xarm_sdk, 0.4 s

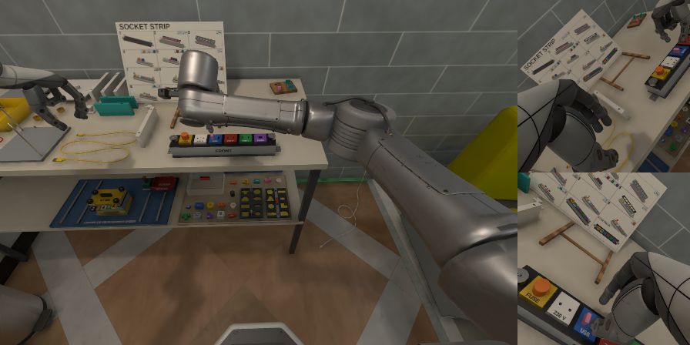R 696 131 959, 0 1 -100, 100 2 0, 12, tips 15 31 134, 16 70 135, 7 47 80, -11 43 72. L 599 448 1053, 0 0 -100, -94 35 0, 33, tips 15 -26 134, 26 -76 135, 7 -75 135, -11 -43 71. Base. Camera 134 1 1370, 66 -2 -75, -3 -100 0
right.set_servo_cartesian([696.4, 131.3, 959.2, 179.7, -0.5, 91.0])
right.set_gripper_position(98)
right.move_thumb(15.3, 30.7, 134.0)
right.move_index(16.4, 70.4, 135.4)
right.move_middle(7.1, 47.3, 80.2)
right.move_ring(-11.1, 43.2, 71.7)
left.set_servo_cartesian([599.1, 448.0, 1052.9, -180.0, 0.1, -110.3])
left.set_gripper_position(270)
left.move_thumb(14.6, -26.4, 134.0)
left.move_index(25.8, -75.7, 134.9)
left.move_middle(7.1, -75.5, 135.0)
left.move_ring(-10.7, -43.2, 70.9)
base.move(0.0, 0.0, 0.0)

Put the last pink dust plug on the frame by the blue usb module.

right.set_servo_cartesian([695.9, 131.5, 959.1, 179.7, -0.5, 91.0])
right.set_gripper_position(96)
right.move_thumb(15.3, 30.3, 134.2)
right.move_index(16.2, 70.6, 135.3)
right.move_middle(7.0, 46.8, 79.7)
right.move_ring(-11.1, 43.2, 71.8)
left.set_servo_cartesian([598.6, 448.2, 1052.9, -180.0, 0.1, -110.3])
left.move_thumb(14.9, -26.1, 134.0)
left.move_index(25.8, -75.6, 134.9)
left.move_middle(7.1, -75.6, 134.8)
left.move_ring(-10.7, -43.7, 70.4)
base.move(3.4, -1.1, 0.2)
